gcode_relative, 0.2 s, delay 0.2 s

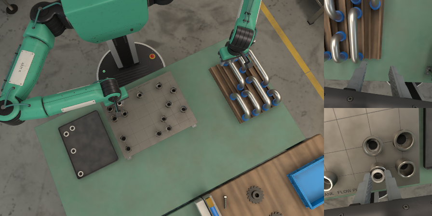R 428 -94 961, 0 -1 -100, 14 -99 1, 24. L 435 442 1077, 0 0 -100, 0 -100 0, 42. Base. Camera 784 20 2081, -23 7 -97, 32 95 -1

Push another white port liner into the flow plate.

T1 G91 G1 X0.0 Y-0.1 Z0.0 A0.4 B-0.1 C0.0 S35.4
